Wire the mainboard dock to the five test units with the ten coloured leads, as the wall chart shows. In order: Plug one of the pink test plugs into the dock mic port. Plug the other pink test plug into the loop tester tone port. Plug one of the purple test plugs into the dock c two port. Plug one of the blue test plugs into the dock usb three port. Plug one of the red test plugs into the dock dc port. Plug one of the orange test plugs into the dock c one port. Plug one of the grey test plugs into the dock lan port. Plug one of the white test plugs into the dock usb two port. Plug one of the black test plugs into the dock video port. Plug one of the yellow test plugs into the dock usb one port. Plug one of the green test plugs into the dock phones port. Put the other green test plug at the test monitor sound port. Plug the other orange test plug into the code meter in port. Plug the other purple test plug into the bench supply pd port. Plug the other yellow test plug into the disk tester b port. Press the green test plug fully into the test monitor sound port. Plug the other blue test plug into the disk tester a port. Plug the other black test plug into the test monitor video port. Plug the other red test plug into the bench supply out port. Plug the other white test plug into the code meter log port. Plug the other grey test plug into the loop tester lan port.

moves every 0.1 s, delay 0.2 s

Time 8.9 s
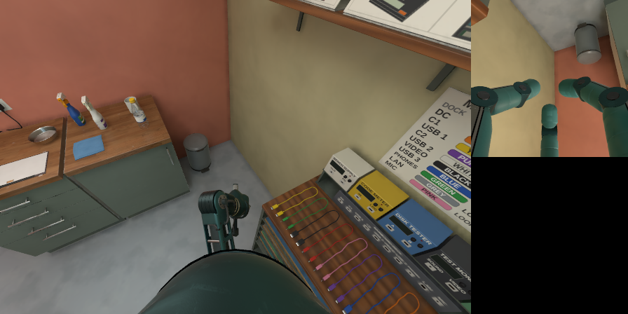C550 R503669337500577564413468538024t500480652i518510652m482510652e502649250 E500550

B500500472
B500500462
B500500454
R501500501 B500500446
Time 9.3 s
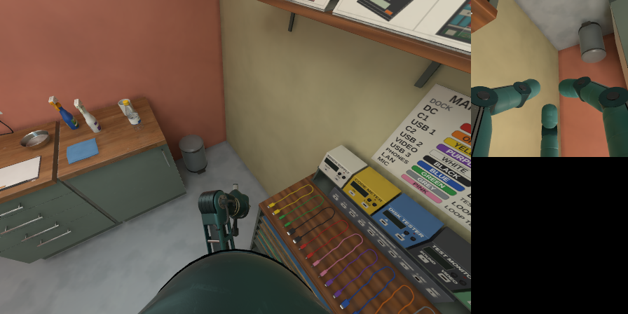C550 R503669338500577564413468538024t500480652i518510652m482510652e502649252 E500550

B500500439
B500500431
R501500499 B500500426
B500500421
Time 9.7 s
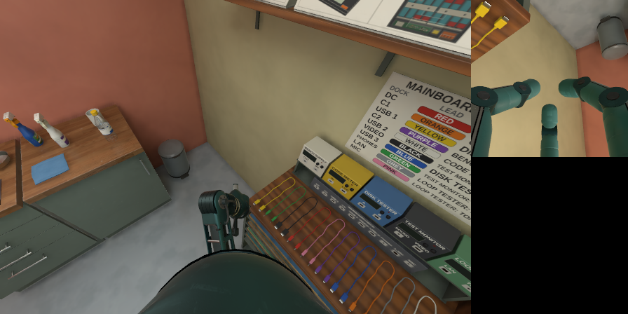C550 R503669338500577564413468538024t500480652i518510652m482510652e502649250 E500550

B500500418
B500500415
B500500413
B500500412
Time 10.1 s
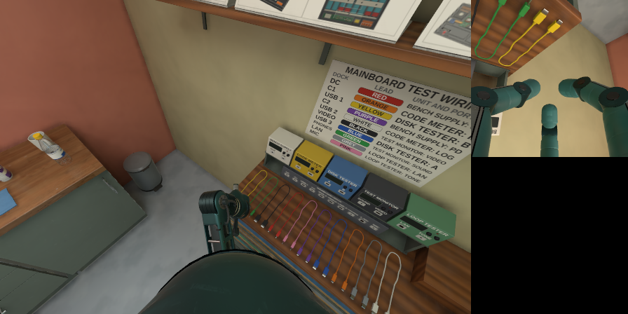C550 R503669338500577564413468538024t500480652i518510652m482510652e503649251 E500550

B500500413
B500500415
B501500418
B501500422
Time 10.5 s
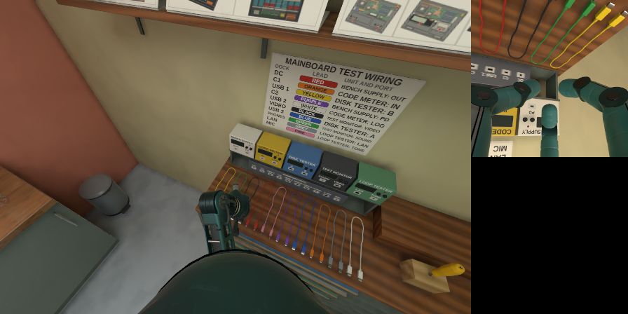C550 R503669338500577564413468538024t500480652i518510652m482510652e502649251 E500550

B500500428
B499500433
B500500440
B500500448
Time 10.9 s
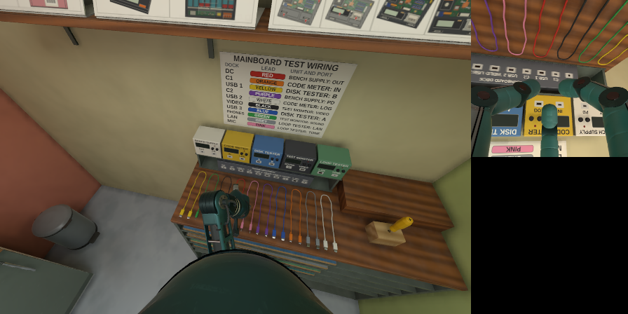C550 R503669338500577564413468538024t500480652i518510652m482510652e502649250 E500550

B500500456
R499500501 B500500465
B500500475
B500500485
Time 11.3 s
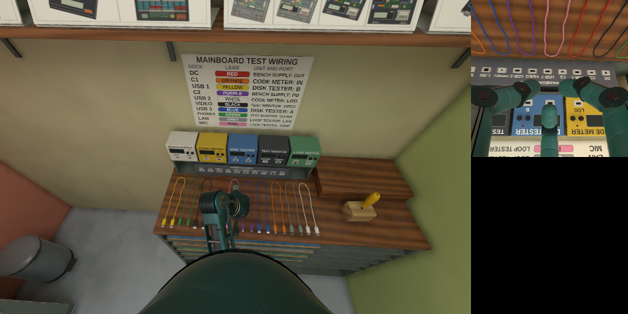C550 R503669338500577564413468538024t500480652i518510652m482510652e502649251 E500550

R499500500
hold
R499500500
hold
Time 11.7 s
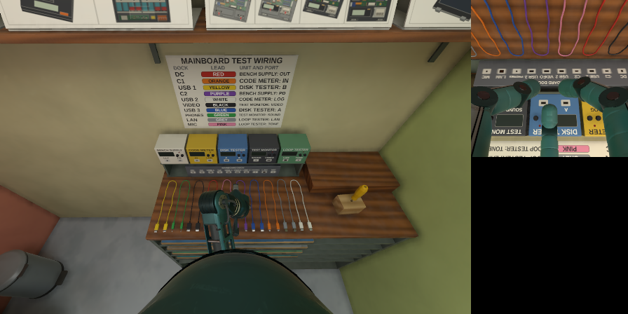C550 R503669338500577564413468538024t500480652i518510652m482510652e502649251 E500550

hold
hold
B502500500
B511500500
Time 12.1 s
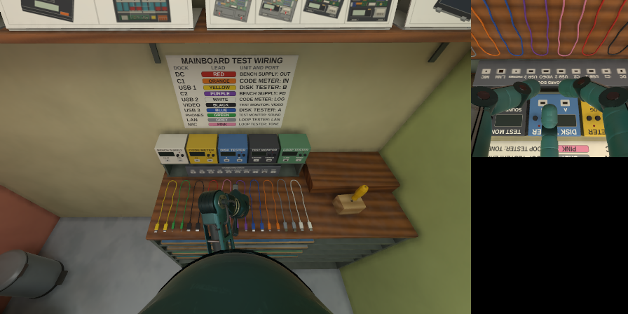C550 R503669338500577564413468538024t500480652i518510652m482510652e502649251 E500550

B525500499
B536500499
B537500499
B526500499
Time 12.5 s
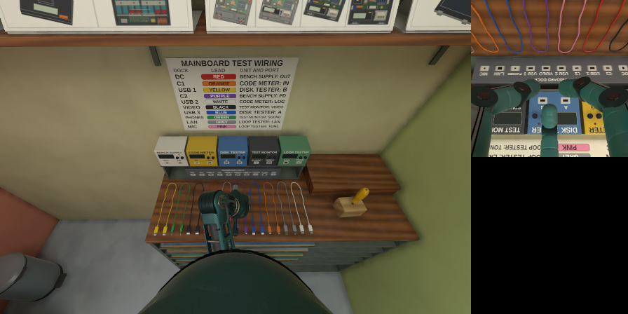C549 R503668339500576565413468538024t500480652i518510652m482510652e502650251 E500550

hold
hold
hold
hold
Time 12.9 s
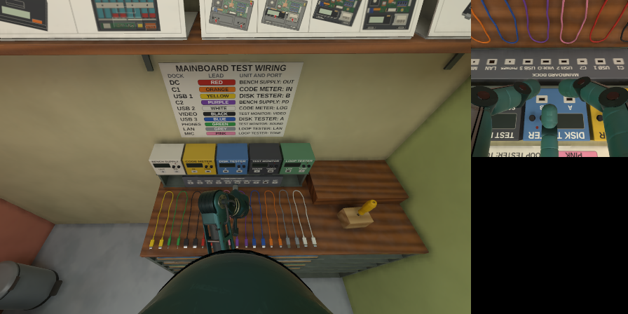C550 R503670336500577563413468538024t500480652i518510652m482510652e502649247 E500550

hold
hold
hold
hold
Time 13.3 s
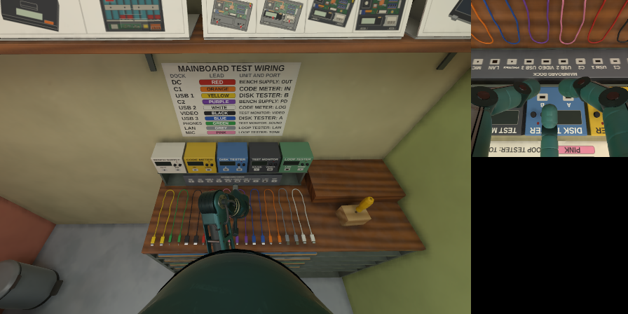C550 R503669338500577564413468538024t500480652i518510652m482510652e502649251 E500550

hold
hold
R499498502498494498500t500501500m501500500
R499497505496488496500t500503499i497498499m504498499
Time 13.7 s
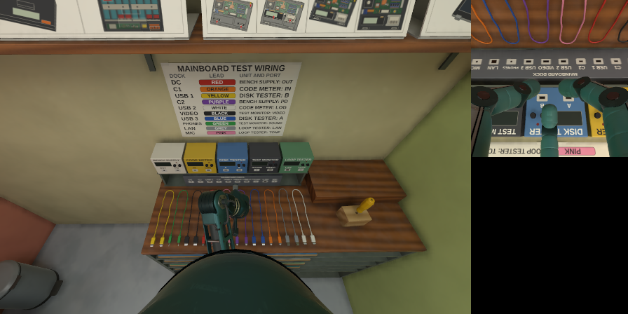C550 R503669338500577564413468538024t500480652i518510652m482510652e502649252 E500550

R499499503491482494500t500501500i499500500m501500500
R498503498486478493500
R497510496481475492500
R496517495478475493500t500499500
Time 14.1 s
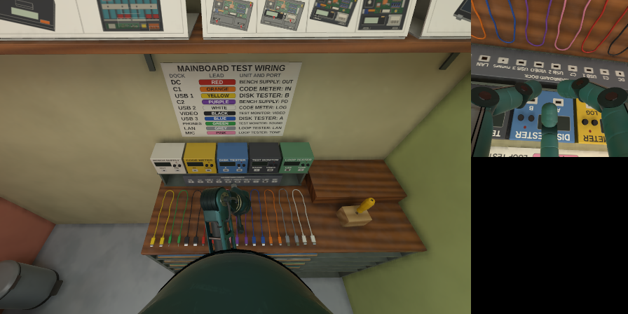C550 R502669338493582556406476523020t500481652i516509652m484509652e502649252 E500550

R494521497476475494500
R493522498475476494500
R491522499474476495500
R489522498474477497500
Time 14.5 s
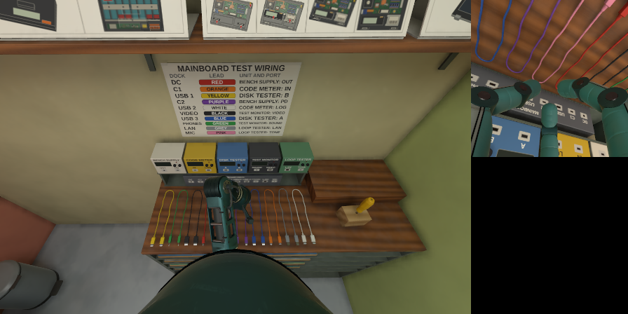C550 R500676336487596524401488494022t500480652i517510652m483510652e501648261 E500550

R488522496473478498500
R486521494472479499500
R483521492471481500500
R482522488470484501500
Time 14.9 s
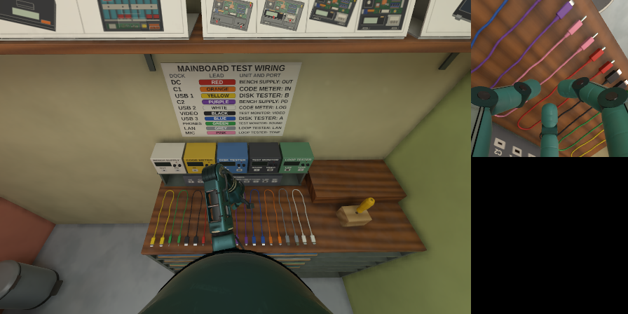C550 R496685333491598483407485467022t500480652i517510652m483510652e498644273 E500550

R487523476469489500500
R495522465471493499500
R501518463476497498500
R504512469482500498500
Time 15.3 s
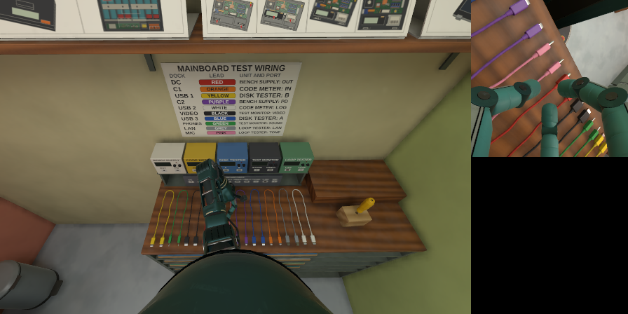C550 R490694324498581442415469459022t500480652i517510652m483510652e493637286 E500550

R503506483491501498500
R502503494
hold
R500500500500500500500
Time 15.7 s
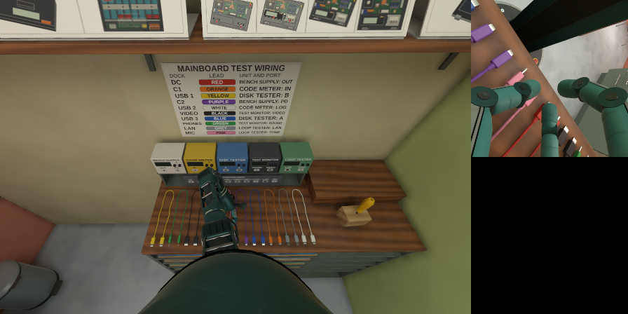C550 R491698314501567426414463465022t500480652i517510652m483510652e492635289 E500550

R500500500
R500504500e500504501
R500512500e500511501
R500516500e500517500
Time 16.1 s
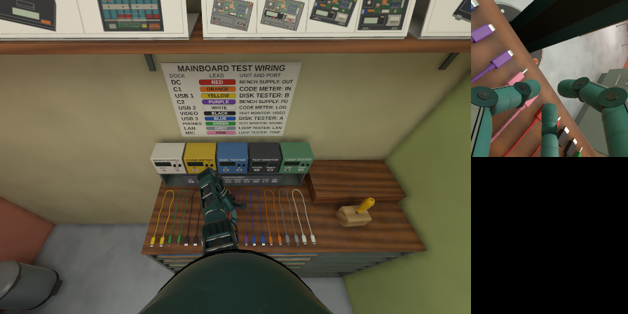C550 R492698314501567426414463465022t500480652i517510652m483510652e492635289 E500550

R500514500e500516500
R500507500e500509500
R500502500e500502501
Re500499501
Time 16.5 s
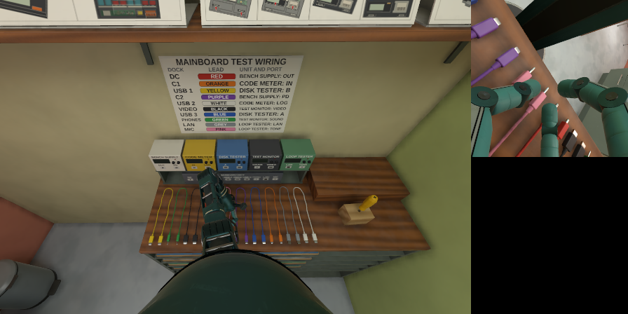C550 R491698314501567426414463465022t500480652i517510652m483510652e492635289 E500550

hold
hold
R495503503
R490507506
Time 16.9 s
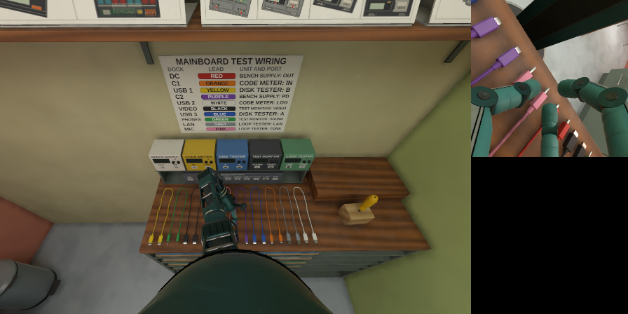C550 R491698314501567426414463465022t500480652i517510652m483510652e492635289 E500550

R488511508
R491514507500499500500
R494515504
R496515500
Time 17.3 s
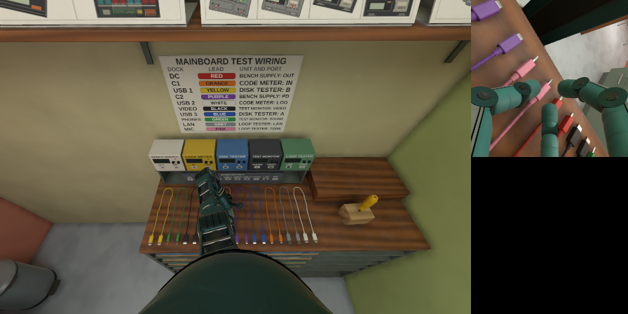C550 R488701316501567426414463465022t500480652i517510652m483510652e489632293 E500550

R498511493
R500505488
R501502489
R500500495
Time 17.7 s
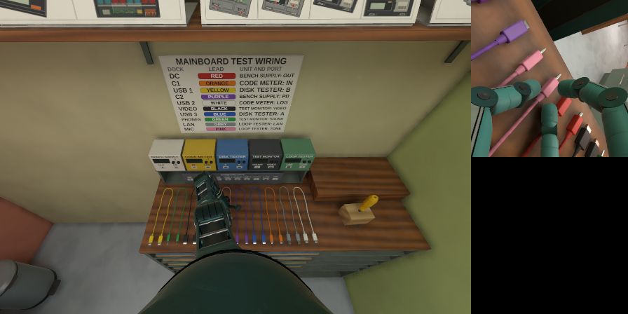C550 R487706316502567425414463464022t500480652i517510652m483510652e487627298 E500550

R500500499
hold
Rt500502500i499499500m502499500
R500503500t500504500i497498500m504498500
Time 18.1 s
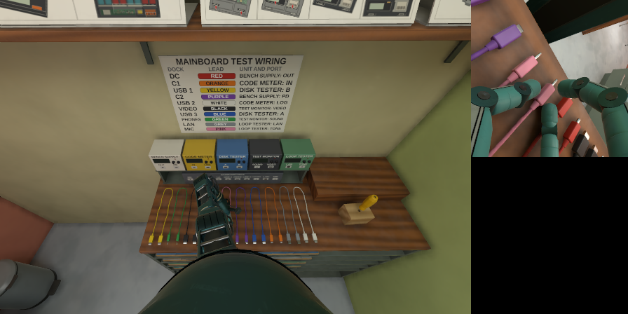C550 R487707313502567426414463464022t500480652i517510652m483510652e488631294 E500550

R500505499
Rt500503500i497498500m504498500
Rt500503501i497498500m504498500
Rt500497501i497498500m499501500
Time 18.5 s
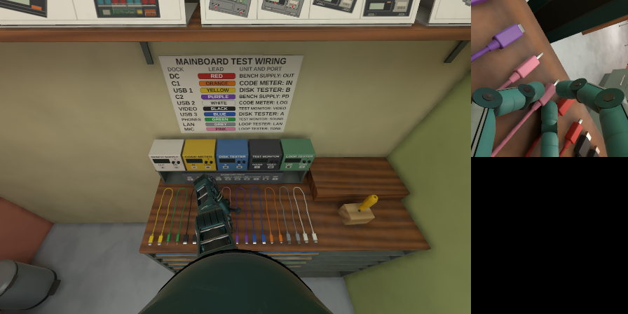C550 R487707313502567426414463464014t500485651i514508652m487508652e488630295 E500550

Rt500497501i496498500
Rt500501500i499500500m502499499
Rt500504499i496498497m507496497
hold
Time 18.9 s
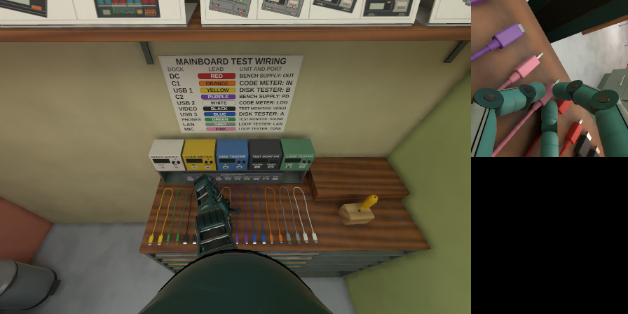C550 R487707313502567426414463464011t500486651i511506652m487507652e488630295 E500550

hold
R496501511506501502500
R493499523513502505500t500506497i496498498m510495495
R490491538518507508500t500508497i493496497m512493494
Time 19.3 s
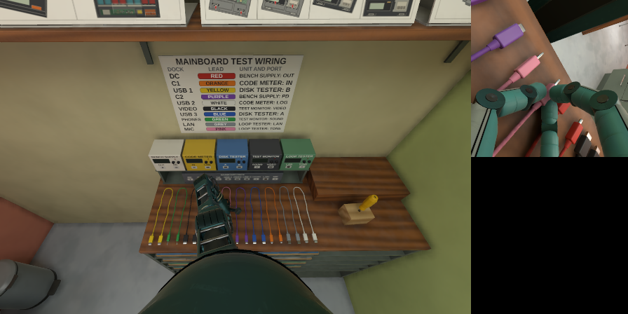C550 R487708313502567426414463464007t500487651i508505649m488507652e488630295 E500550

R490481545518514510500m513493493
R496472548514523512500t500507497i498499499m511494495
R506469542508530513500t500506497i501501500m509495495
R522472531502534513500t500505497i502501501m508495496
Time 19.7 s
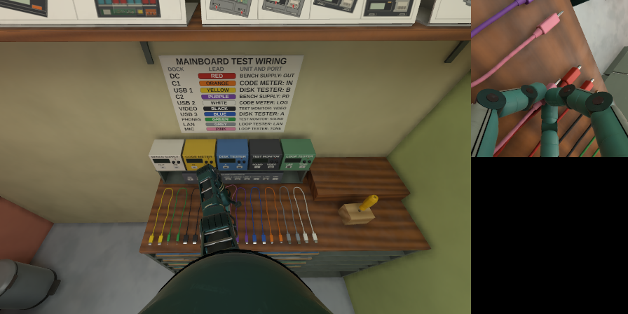C550 R483704327488580442414462465003t500487652i503502647m488507652e491632293 E500550

R535477521499535514500t500503498i504502502m505497497
R543482514498535514500m506497497
R546485513497535514500t500503499
R545490510496535514500
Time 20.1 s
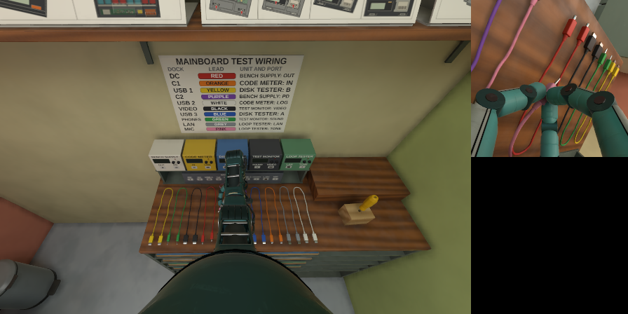C550 R491692341447577464417445507005t500487652i505503649m488507652e503629298 E500550

R544495508496535513500
R543499506496536511500
R543500506496536508500t500505498
R540501507496536506500t500504498m505497497
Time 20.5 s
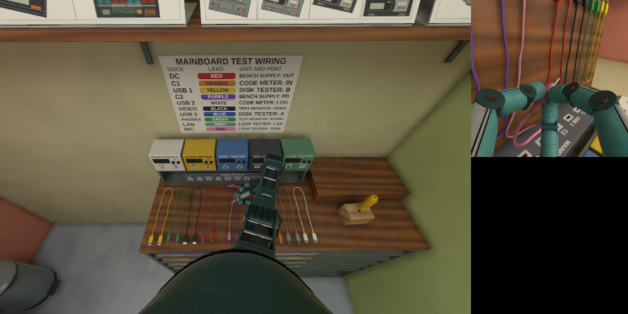C550 R508688347422563494442433547007t500486652i507504649m488507652e520628297 E500550

R537501508495536505500t500505498
R534500512494537505500t500504498
R532500515493537504500
R529502516493537504500
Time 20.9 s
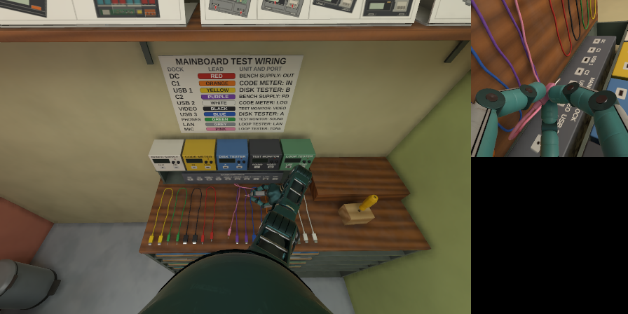C550 R524688351424557531480434572006t500486652i507504649m488507652e531629292 E500550

R528505516493537504500
R527508515492537504500
R526510515492536504500
R525511515492537505500
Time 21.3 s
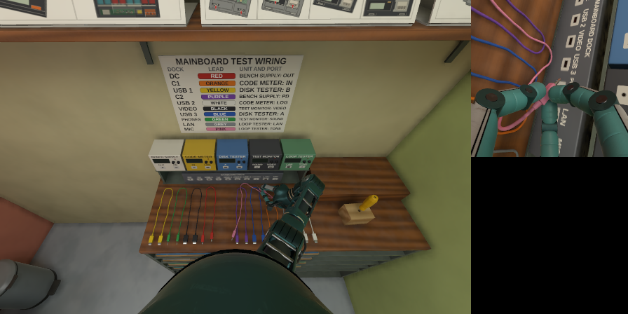C550 R537689359445558560524441577006t500487652i507504649m488507652e535631286 E500550

R525510515493537505500
R523509513493535506500
R518508511494532507500t500505498i499500500m507496497
R512505508495527506500t500503499i501500501m505496498
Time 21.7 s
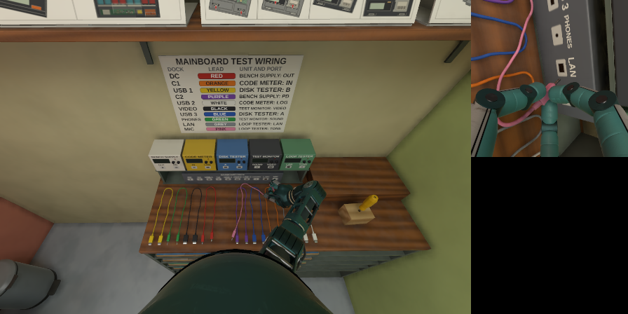C550 R548694366476563574564452560006t500487652i507504649m488507652e535633283 E500550

R505504506496521505500
R502503503497512503500m505496497
Rt500504498m505496497
hold
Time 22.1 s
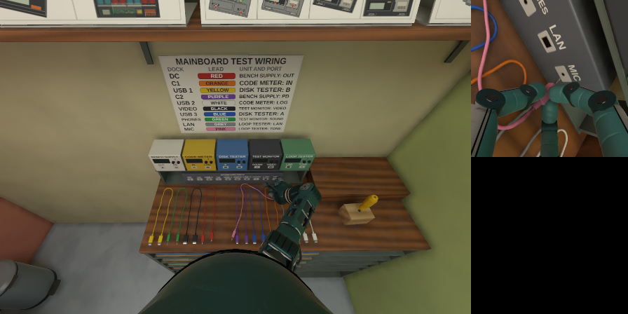C550 R553696369497567574585462537007t500486652i507504650m488507652e532635281 E500550

hold
R499501504499501500500
R499501507498502500500
R499500508499502500500
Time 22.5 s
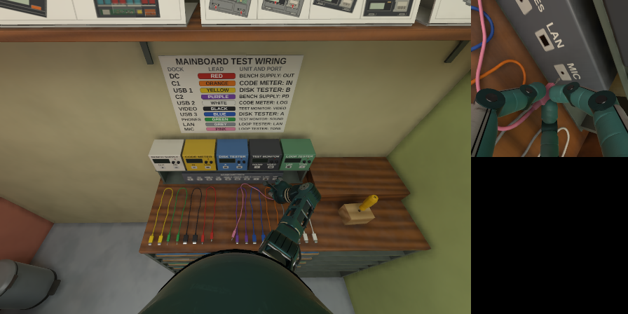C550 R553696369498567574586463536007t500486652i507504650m488507652e532636281 E500550

R500500505
R500500503
R500499503
R500500503
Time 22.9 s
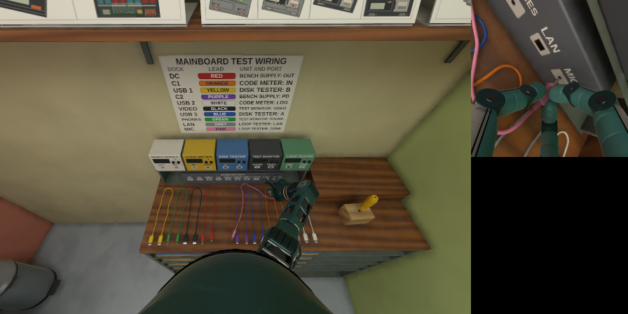C550 R553697371500569573586464535007t500486652i507504650m488507652e532634283 E500550

R500500503
hold
R500500502
hold
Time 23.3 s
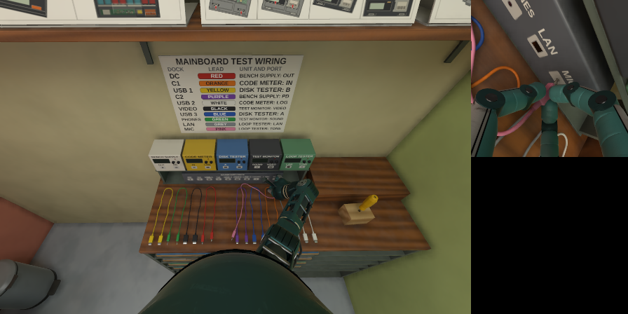C550 R553697373500568573586464535007t500487652i507504650m488507652e532633284 E500550

hold
R500501502t500506498i497498498m508494496
R500501504t500511495i490494494m515490491
R500501506t500518490i483490487m523486484
R500500507t500521487i482489485m527484479
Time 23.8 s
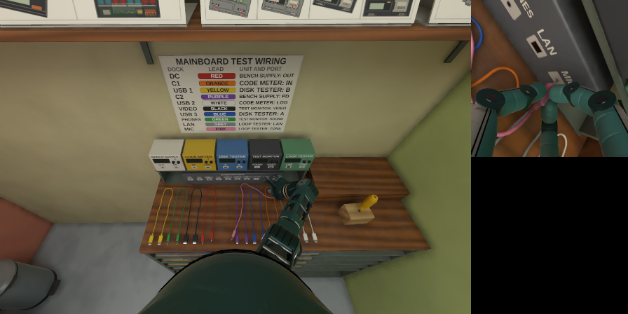C550 R553697373500568573586464535007t500487652i507504650m488507652e533633285 E500550

R500501509t500523485i482490484m529482476
R500502509t500523486i484491487
R500502510m529482477
R499502512i485491488m529482477
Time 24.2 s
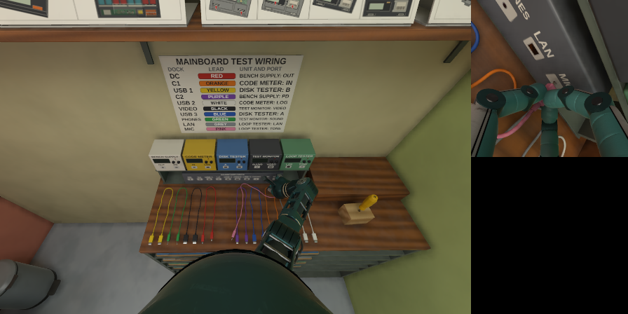C550 R553697375500569573587464535001t500488651i501501646m489506652e534632287 E500550

R499502514m529482476
R500501515i484491487m529483477
R500502512500500500500
hold
